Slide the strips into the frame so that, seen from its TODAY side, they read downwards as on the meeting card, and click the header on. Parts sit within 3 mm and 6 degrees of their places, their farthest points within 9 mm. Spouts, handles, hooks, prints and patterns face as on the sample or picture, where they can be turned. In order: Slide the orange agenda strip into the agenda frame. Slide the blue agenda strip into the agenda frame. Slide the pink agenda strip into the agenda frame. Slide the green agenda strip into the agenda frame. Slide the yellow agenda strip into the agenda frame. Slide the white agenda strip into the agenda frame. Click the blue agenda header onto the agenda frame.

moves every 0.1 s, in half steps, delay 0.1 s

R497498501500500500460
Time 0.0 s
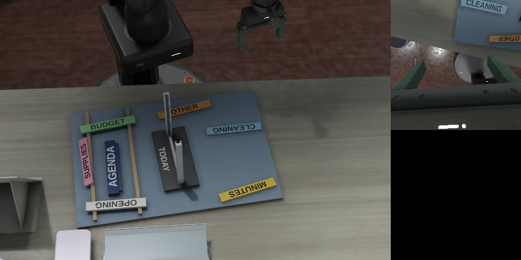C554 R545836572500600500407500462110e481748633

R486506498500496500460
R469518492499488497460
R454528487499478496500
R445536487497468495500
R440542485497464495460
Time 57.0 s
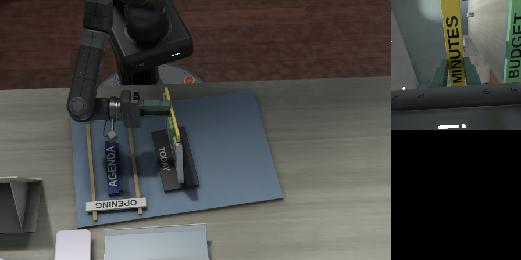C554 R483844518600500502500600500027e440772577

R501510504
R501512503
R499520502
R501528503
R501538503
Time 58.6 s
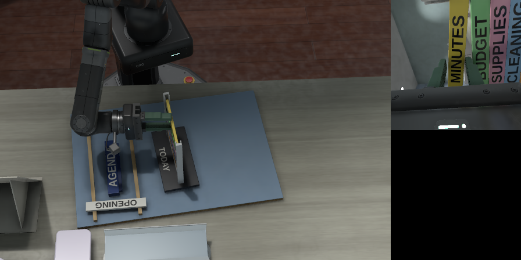C554 R483859518600500502500600500033e439781569

R474500496501502503500
R466502487504506508500
R468504477508510515500
R476510471514514521500
R487514469517518524508
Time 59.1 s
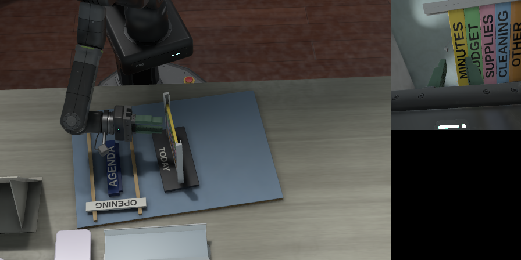C554 R475860513599510495490599507033e435779571

R493516468519520527500
R493516468519520527500
R491518470519520527500
R490518472521520528500
R487518475521520528500
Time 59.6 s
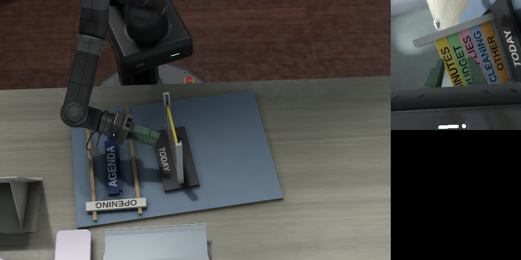C554 R472865504592536482470591529041e439774575

R487518475519522527500
R485518474519522527500
R483518476519522525500
R483516476519522525500
R480516477519522527500
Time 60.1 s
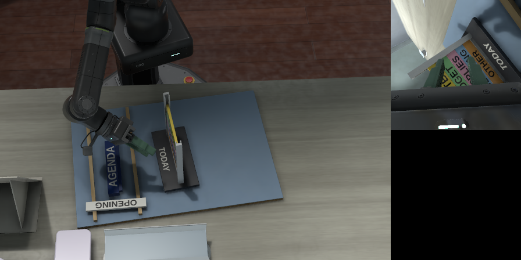C554 R468870498578557475460577550041e443771578

R481516475517522526500
R481518475517522526500
R483518476519522527500
R483518476519522527500
R483518476519520527500
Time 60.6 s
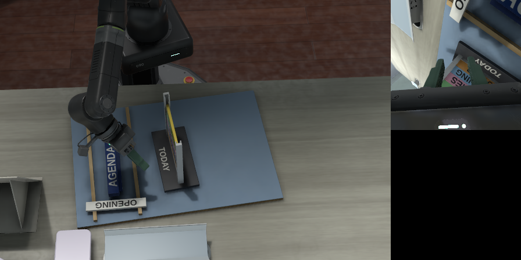C554 R463875491556578474456556570041e449770578

R483518476519520527500
R485520476519520527500
R485518476518522529500
R485518476518522529500
R484518478516520528500
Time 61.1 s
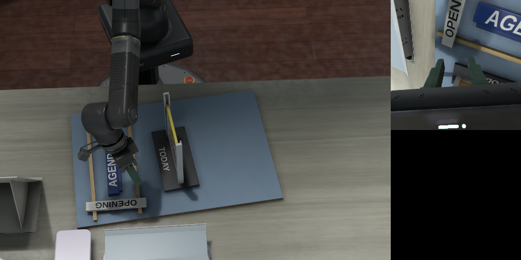C554 R458880483530593481460530586041e455775573

R483518480514520530500
R483516480514522530500
R481514479512524529500
R481516481510524528500
R481514481507524530500
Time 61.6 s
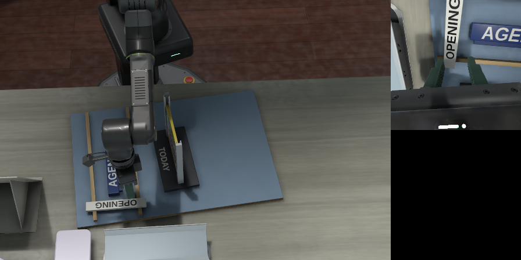C554 R452886477499600492476507597041e463785564

R480516483505522529500
R483522486505520525500
R486528491503516518500
R493518496501510511500
hold
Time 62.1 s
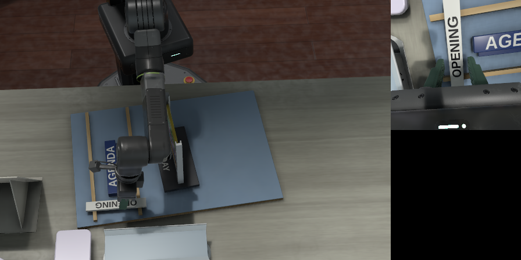C554 R448891473479598498491500600041e467794557

hold
hold
R499512502
R499524502
R501526503
R501518503500498500460
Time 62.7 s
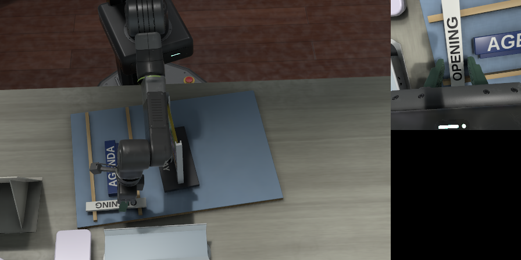C554 R448894473479598498491500600041e467795557

R501510503
R499504502
hold
hold
hold
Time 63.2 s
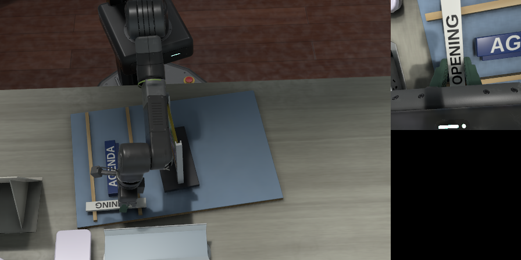C554 R448897473479598498490500600027e467797556

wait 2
R508482507494494492500
R515464513488488484500
R517456518484482478500
R519460521483480476500
R521462526481478475500
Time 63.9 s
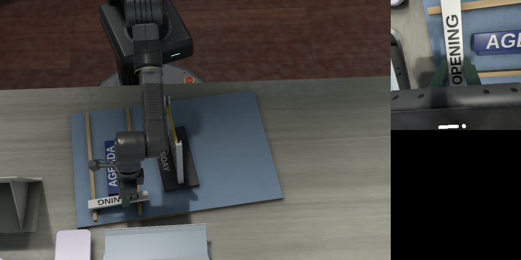C554 R451891476492599488481510598027e464785564

R522462530481478475500
R523460533483478476500
R522460535483478476500
R522460536483478476500
R521458538483478476500
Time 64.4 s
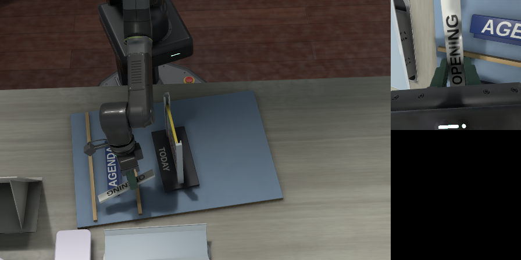C554 R456882483515595473468531590027e460773574

R521458538483476474500
R521458540483476474500
R521458540483476476500
R521458540483478476500
R521460540483478476500
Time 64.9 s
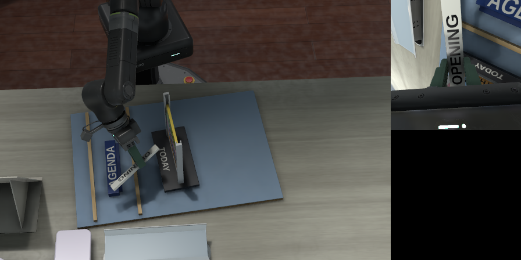C554 R463870493545582463459555573027e453763587

R521460540483476476500
R521460538483476476500
R522458536483476474500
R522460535483476474500
R521460534481476475500
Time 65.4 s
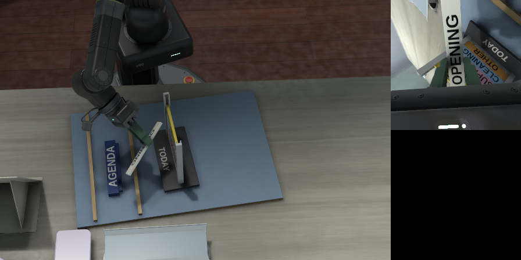C554 R468860503569562463461575553027e447760592

R521462532481476475500
R524462531483476476500
R524464529483476476500
R522466528483476476500
R521468526483476476500
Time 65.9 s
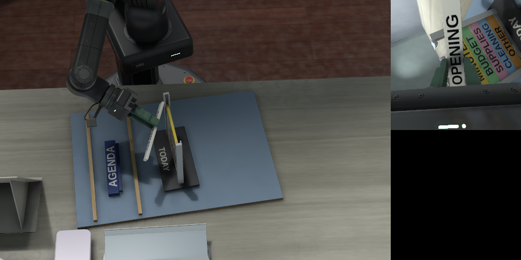C554 R474850511588539472470590531027e443761591

R522470522483476476500
R525472521483476476500
R523476520483476474500
R519480519483476476500
R518486516485476476500
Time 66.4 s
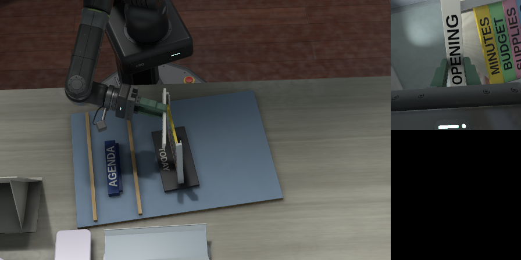C554 R480843515598517486485598513027e441765586

R518496514486480479500
R517506512488484484500
R510506509494490492500
hold
hold
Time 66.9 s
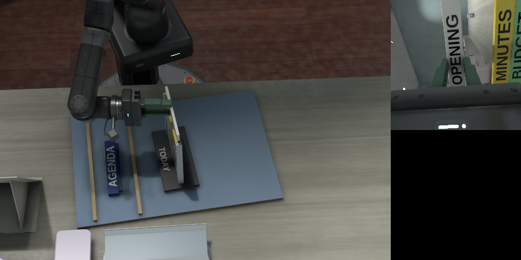C554 R484843518600500502500600500027e441772578

hold
R500504500
R501508498
R501510498
R502510501
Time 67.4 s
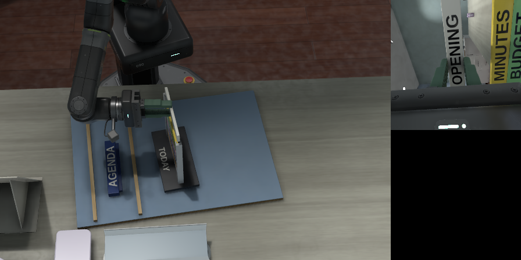C554 R484844517600500502500600500027e441773577

R501510503
R501512504
R501520503
R501526503
R501530503
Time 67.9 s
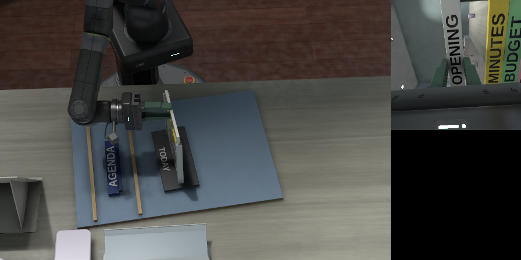C554 R484846517600498501502600496027e440774575

R501534503513500506510
R502530501516500509506
hold
hold
hold
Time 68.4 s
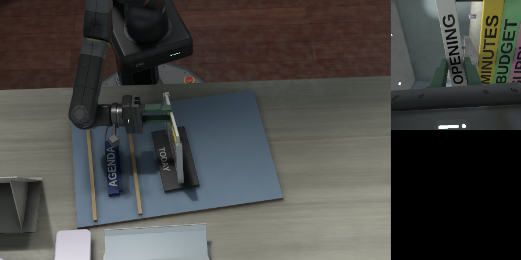C554 R483850518600498502502600493037e440777572

hold
hold
hold
hold
hold
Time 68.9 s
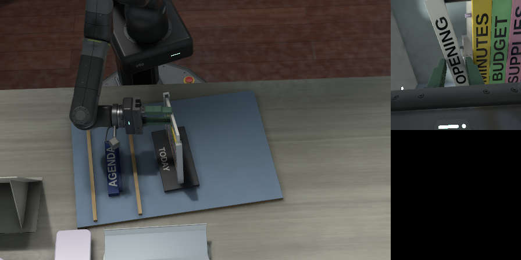C554 R484851517600500502500600499033e440777573

R501490503
R501480503
R501474503
R501478503500500500467
R501482503
R501486503
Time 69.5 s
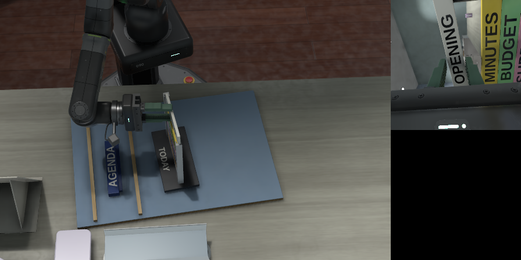C554 R484847517600501502499600500033e440774575

hold
hold
hold
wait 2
R501488504
R500480506
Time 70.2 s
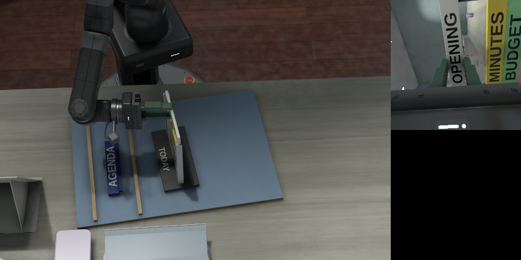C554 R484846517600501502499600500027e441773576

hold
R499494502
hold
R501498503
hold
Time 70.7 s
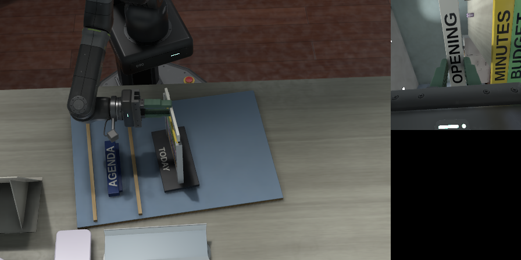C554 R483843518600501502499600500027e441772577

hold
R500502506502502501500
R499506508506502502500
R499508508
R501508504
R501510503
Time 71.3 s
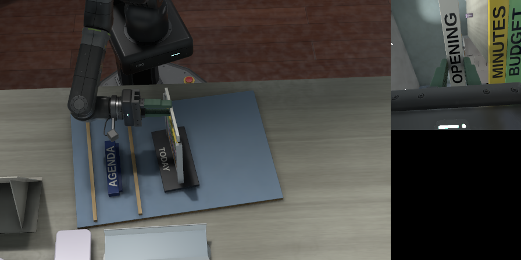C554 R483845519600501501499600503027e441772578

R501510503
hold
hold
hold
R501508503
R501518503
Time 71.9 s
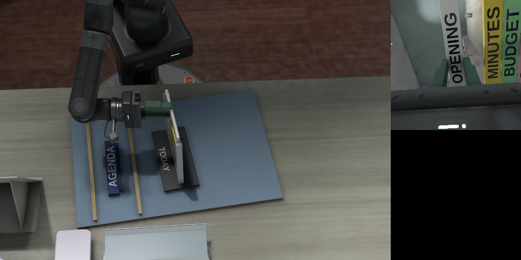C554 R483847519600501501499600503027e440773577

R501522503
R501518504500500500510
R501510504500500500506
hold
hold
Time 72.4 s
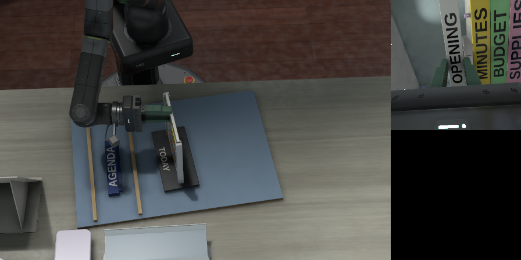C554 R483851519600501501499600503037e440775574

hold
hold
hold
hold
R487498500
R473500498499500502500
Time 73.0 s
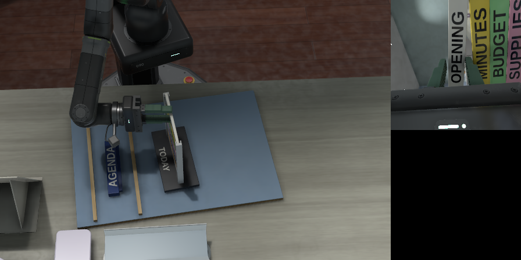C554 R483851519600501501499600503033e440775574

R458506495499498508500
R454514493501496517500
R458522495500496527500
R468526496499496535508
R474528496498494539500
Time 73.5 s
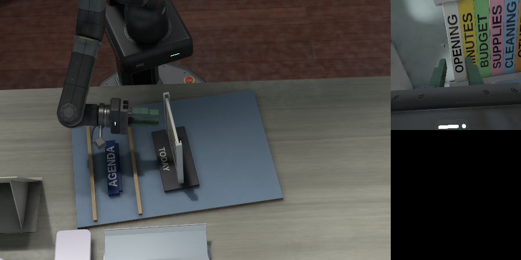C554 R473855517599513503487599503033e436776574

R477530495500494540500
R477530495500494540500
R474528496498494539500
R472528495498492539500
R473528493500492538500
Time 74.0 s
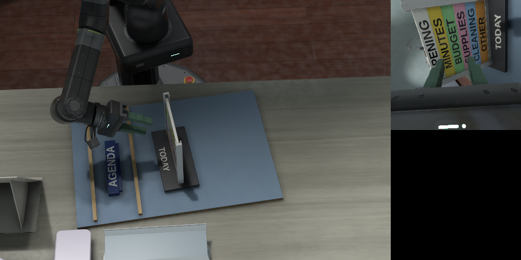C554 R466863515588547508453588501041e439773577

R473528493500494538500
R472528495500494540500
R470526495500492540500
R468526494500492538500
R468528494500492538500
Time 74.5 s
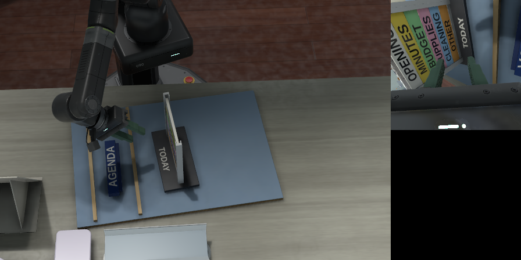C554 R458871513565574514425566498041e445772577

R468528494500492538500
R468528494500492540500
R466526493502492540500
R466526493502492539500
R463528492500492538500
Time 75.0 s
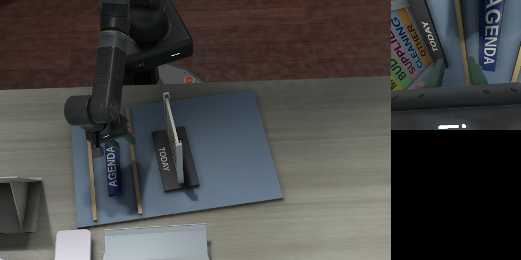C554 R449878511534592519407536493041e451773575

R461532492498492539500
R461534490498492537500
R470536490499494529500
R479534493498496518500
R492520499497498510500
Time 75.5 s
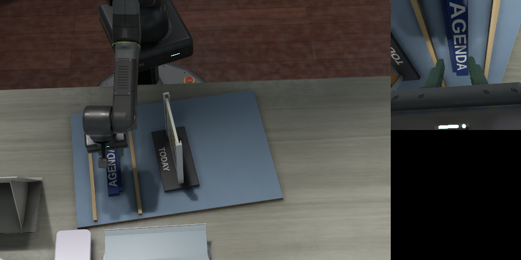C554 R439887508502598521401505486041e455777570

R497508501499500504500
hold
hold
R501510503
R501522503
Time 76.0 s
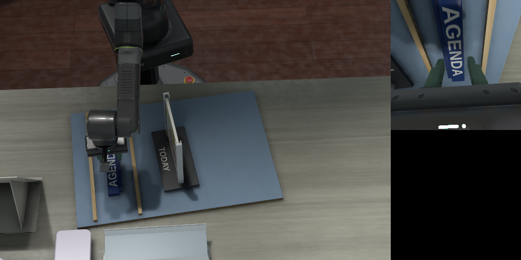C554 R437890508497598521401500486041e456779569

R501524503
R501518503500500500460
R501512503
hold
hold
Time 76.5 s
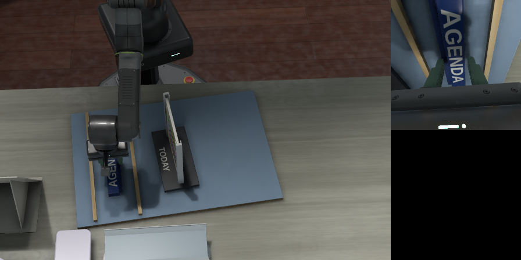C554 R437896508497598521401500486039e456781567

hold
hold
hold
R505482504503512499500
R512468508507524498500
R516466509511532497500
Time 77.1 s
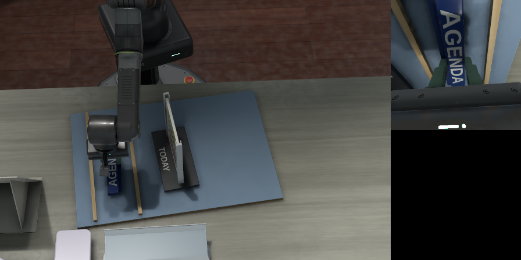C554 R438894508499597522400501491030e456781567

R516472509512536495500
R516476509514536496500
R516478509514536496500
R516480509514536496500
R514480509514536496500
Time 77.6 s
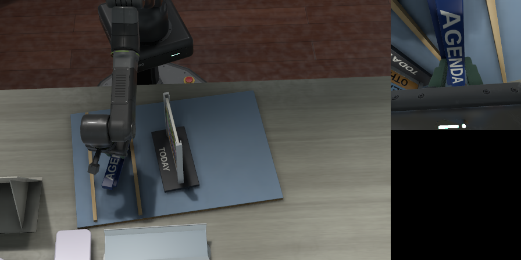C554 R443887510513594533404504528030e454781567

R515480507516536497500
R515480507515536499500
R515480507515534499500
R515480507516534497500
R515480507518534495500
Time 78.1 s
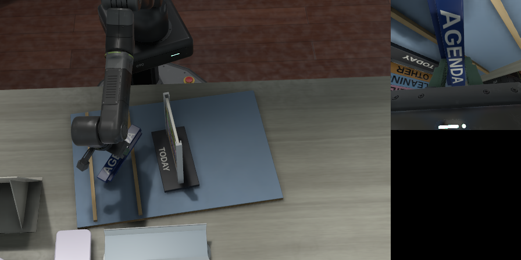C554 R446882511525588539416500555030e452782566

R515480507518534497500
R513480504518534497500
R513480504520534498500
R513480504520532496500
R513478504520532496500
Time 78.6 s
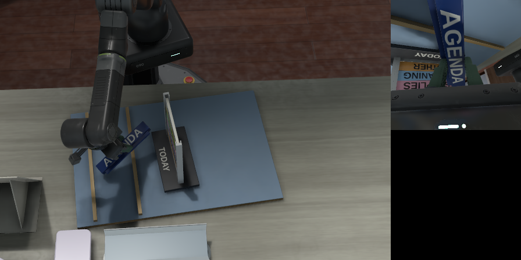C554 R450877512541580543438490577030e449783565

R513478504520532498500
R513478504521532499500
R514478502522532497500
R512478502522532497500
R514478502524530497500
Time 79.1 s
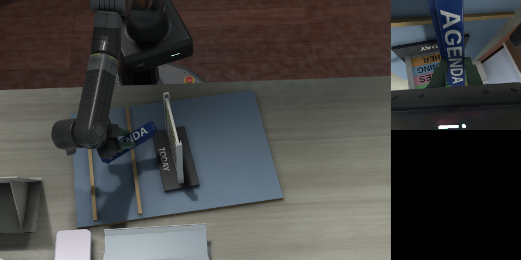C554 R453872512557570543462475589030e445784565

R514476502525530495500
R516476501525530495500
R515474500525528495500
R516474501525528495500
R516474501525528495500
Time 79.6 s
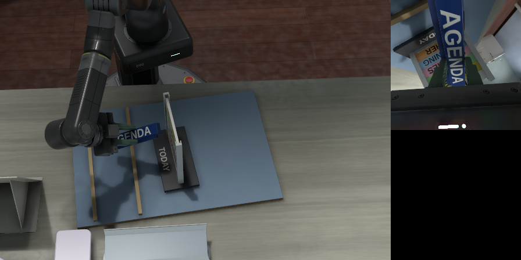C554 R457866512571558541485455588030e442784565

R518472502527528496500
R519472500527526494500
R519472500527526494500
R521472500528526492500
R523468501528526492500
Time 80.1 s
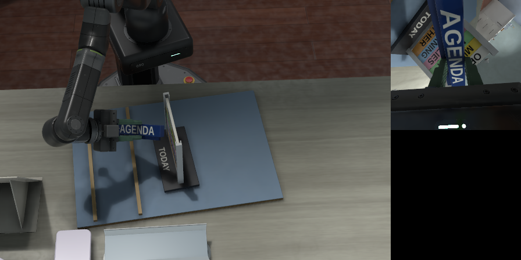C554 R462859511583544534504435576030e440783567

R523468499530524493500
R523468499530524493500
R525468500528522490500
R525466500528522490500
R527466500531522489500
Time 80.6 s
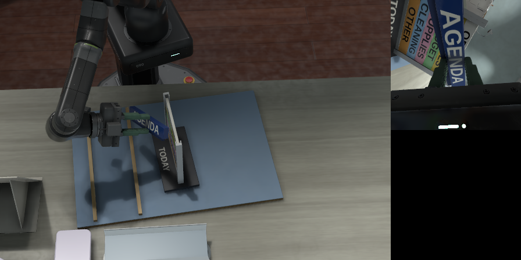C554 R469850510593527524512415551030e438779570

R527466500531520489500
R529466501531520489500
R531468502531520489500
R531468502531518487500
R531470502531518487500
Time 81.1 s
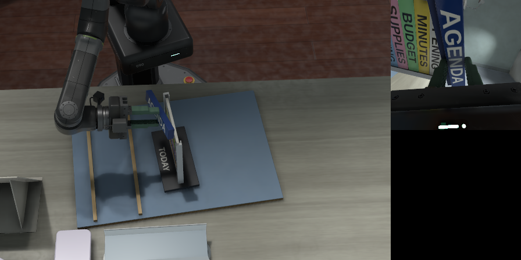C554 R476842510599511511508403522030e439775574

R531478502531516487500
R528492503526514490500
R524506504520510492500
R513508504512506495500
R505502504505502497500
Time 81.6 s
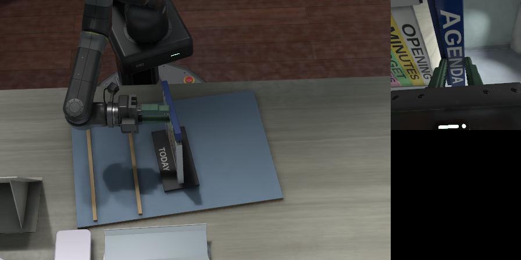C554 R483840510600501502501400501030e441774575

hold
hold
R499504502
R499508502
R499510502497502501500
R501508503
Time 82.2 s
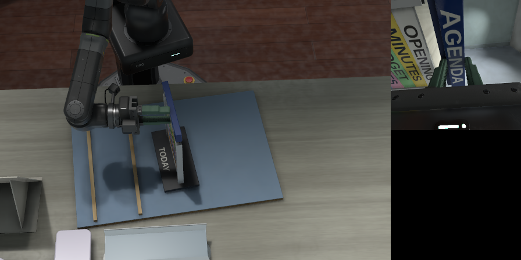C554 R483841510600500501500400500030e440775575

R501508503500500500500
R501510503
R501508503
hold
R501498503
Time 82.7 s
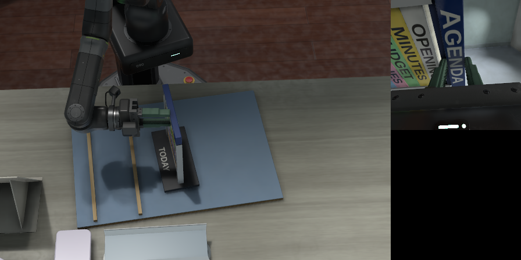C554 R483844510600500501500400500030e440776573

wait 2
R501500503
R501504503
R501508503
R501510503
R501514503
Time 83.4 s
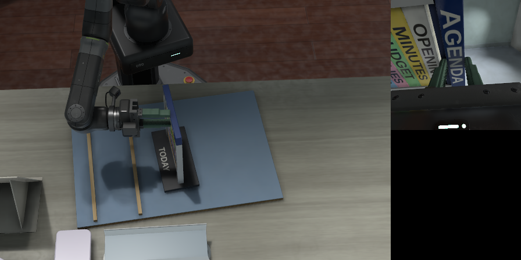C554 R483844510600500501500400500030e440776573

R501516503
hold
R501516503
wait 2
R501518503
R501520503
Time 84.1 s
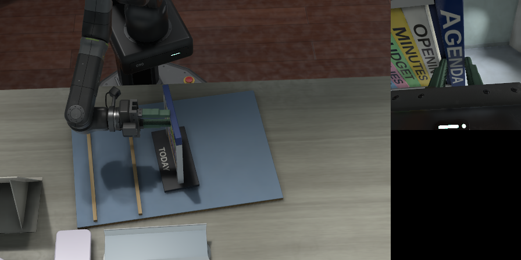C554 R483844510600499501499400500030e440777573

hold
R501520503
R501520503
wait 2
R501512503
R501504503
R501498503
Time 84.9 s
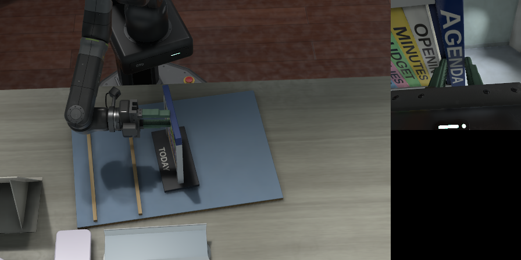C554 R483845510600499501499400500030e440777573

R501496503
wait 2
R501496503500500500510
R499498502500500500509
R493498502
R483498501
